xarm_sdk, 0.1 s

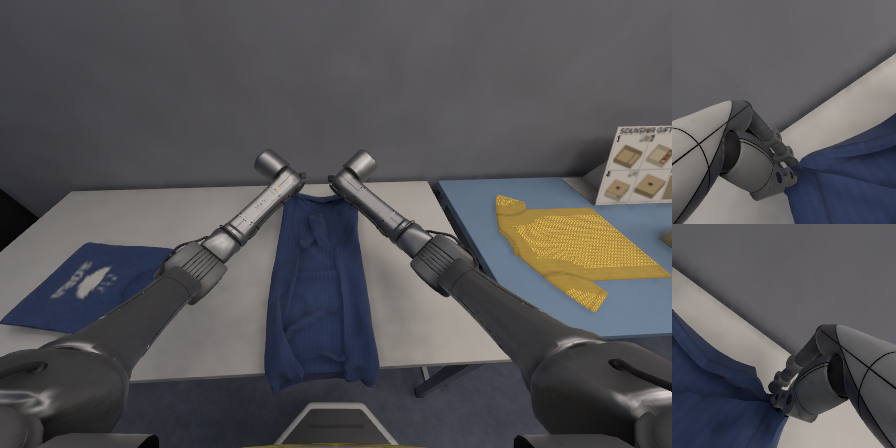R 837 -46 85, 9 0 -100, 99 7 9, 0, tips 17 42 134, 26 54 136, 3 48 133, -11 50 131. L 841 180 86, 9 1 -100, -99 -7 -9, 0, tips 17 -39 134, 25 -55 136, 4 -52 136, -11 -51 131. Base. Head 0 46. Camera 138 1 645, 69 0 -72, 0 -100 0
right.set_servo_cartesian([836.8, -45.6, 85.1, 175.1, 0.2, 94.1])
right.set_gripper_position(0)
right.move_thumb(17.2, 42.3, 133.9)
right.move_index(25.9, 54.4, 135.8)
right.move_middle(3.3, 48.3, 133.5)
right.move_ring(-11.5, 49.7, 130.8)
left.set_servo_cartesian([840.9, 180.0, 85.7, -174.9, 0.3, -85.7])
left.set_gripper_position(0)
left.move_thumb(16.7, -39.4, 134.3)
left.move_index(24.7, -54.8, 135.7)
left.move_middle(4.0, -52.4, 135.8)
left.move_ring(-11.2, -51.3, 131.3)
base.move(0.0, 0.0, 0.0)
head.move(0.1, 46.1)

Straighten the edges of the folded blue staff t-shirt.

right.set_servo_cartesian([837.6, -45.4, 87.9, 174.9, 0.2, 94.0])
right.move_thumb(22.1, 79.5, 114.1)
right.move_index(18.4, 30.0, 123.7)
right.move_middle(5.1, 42.1, 129.4)
right.move_ring(-11.5, 51.4, 131.4)
left.set_servo_cartesian([841.9, 180.0, 89.3, -174.7, 0.2, -85.9])
left.move_thumb(22.1, -78.8, 114.0)
left.move_index(19.6, -32.4, 124.0)
left.move_middle(5.3, -40.4, 129.1)
left.move_ring(-11.1, -51.9, 131.3)
base.move(0.2, 0.0, 0.0)
head.move(0.2, 46.1)
